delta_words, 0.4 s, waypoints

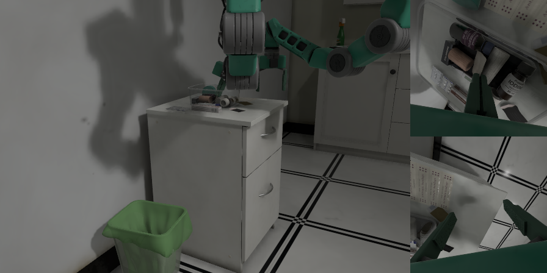R 280 252 1515, 0 100 0, 100 0 7, 104. L 44 275 1456, -39 92 11, 88 40 -25, 1. Base. Camera 962, -1 29 96, 100 2 0

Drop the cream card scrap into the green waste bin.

R right 0 L right 4 up 103 near 10 tipnear 6 tipright 23 close 1
